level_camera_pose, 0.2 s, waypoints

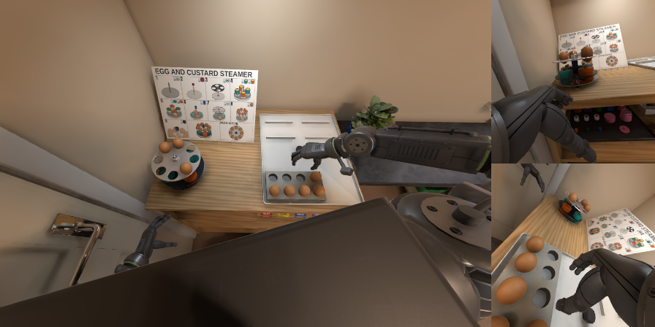R 212 522 295, 0 100 0, -93 0 37, 53, tips 13 7 105, 20 72 105, 5 72 106, -8 34 55, -18 33 50. L -265 622 84, 48 78 41, 33 27 -90, 81, tips 13 10 103, 18 -89 104, 3 -90 105, -11 -90 102, -24 -88 86. Base. Head -15 60. Camera 631, 0 87 50, 100 0 0
R553631324500600500407500537053t500500500i500500500m500500500r500500500l500500500 L434655271548578541533527410081t500500500i500500500m500500500r500500500l500500500 B500500500 E500500

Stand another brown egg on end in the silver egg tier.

R566633321501600500407500537054t500501500
